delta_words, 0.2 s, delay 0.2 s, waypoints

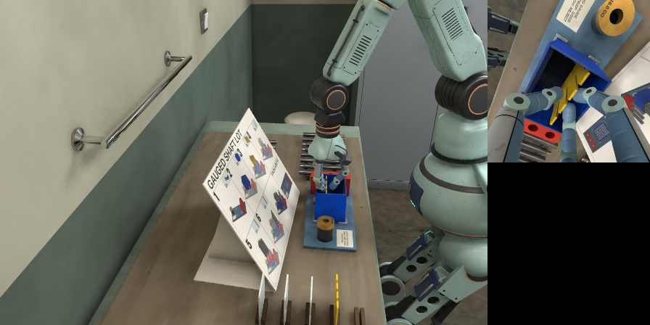R 202 638 1051, 3 100 -1, -99 3 13, 14, tips 0 -16 146, 11 8 147, -12 8 146. Base. Camera 750, -1 47 88, 100 3 0

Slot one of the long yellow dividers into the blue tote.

R up 7 tipaway 0 open 12t500494500i508503500m492504500 B500500500
